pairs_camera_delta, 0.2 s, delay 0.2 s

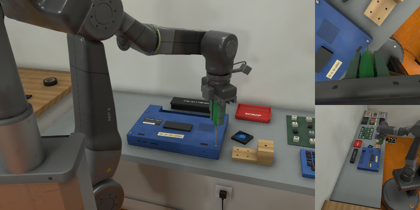R 179 40 899, 5 88 47, 42 41 -81, 24. Base. Camera 1438, -5 -88 -47

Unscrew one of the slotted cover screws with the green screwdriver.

position x=+0 y=+0 z=-1 rotation rx=-2.7 ry=-45.5 rz=-24.4 grip=-24 | base forward=+0 left=+0 turn_left=+0.0
